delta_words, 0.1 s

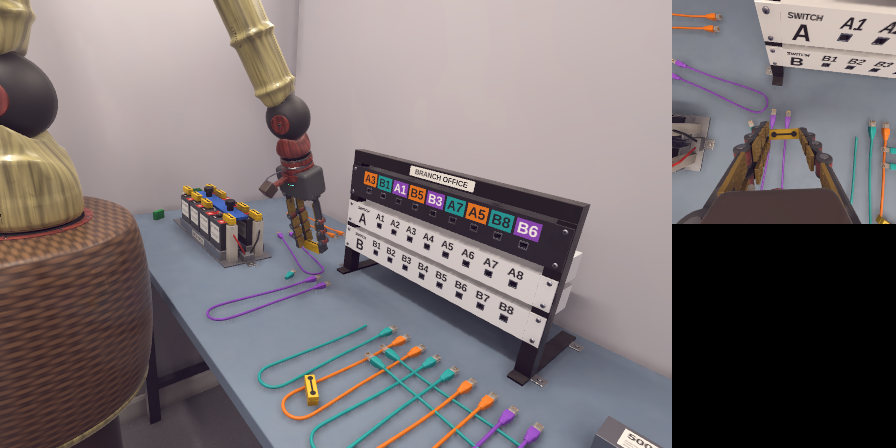R -25 316 786, 21 95 23, 75 0 -66, 46. Base. Camera 440, 3 33 94, 100 -9 0

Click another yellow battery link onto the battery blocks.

R left 49 up 12 away 34 cw 2 close 13 B500500500
